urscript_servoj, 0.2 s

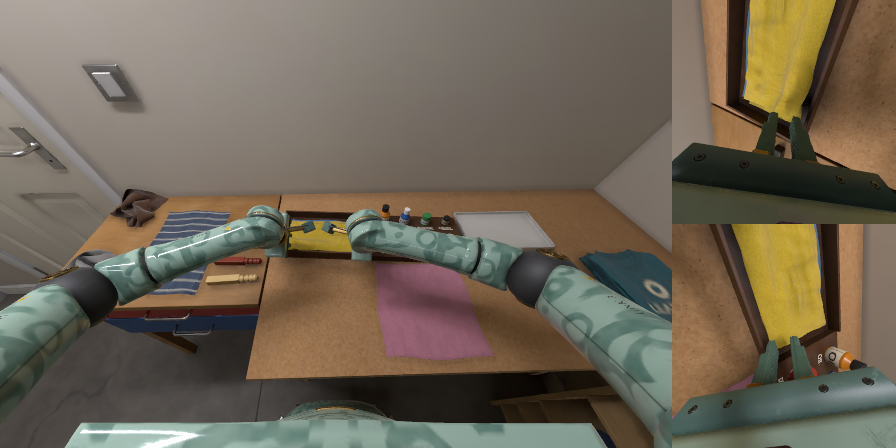R joints 61 21 -81 94 56 -95 15, 531 -66 63, 51 -2 -86, 86 -4 51, 18. L joints 56 33 -73 98 55 -86 -2, 541 144 61, 50 -3 -86, -86 4 -50, 19. Torso joints 359. Base. Head 0 49. Camera 137 0 593, 66 0 -75, 0 -100 0
servoj([1.0601, 0.3618, -1.4099, 1.6352, 0.9773, -1.6632, 0.2660]) # right
rq_move(212) # right
servoj([0.9757, 0.5771, -1.2763, 1.7155, 0.9625, -1.5068, -0.0414]) # left
rq_move(212) # left
set_torso([0.359])
set_base([0.000, 0.000, 0.0000])
set_head([0.0007, 0.8485])

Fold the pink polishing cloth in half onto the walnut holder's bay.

servoj([1.0896, 0.3742, -1.3891, 1.6910, 1.0912, -1.7483, 0.2869]) # right
servoj([1.0060, 0.5924, -1.2611, 1.7742, 1.0766, -1.6149, -0.0066]) # left
set_base([0.000, 0.000, -0.0001])
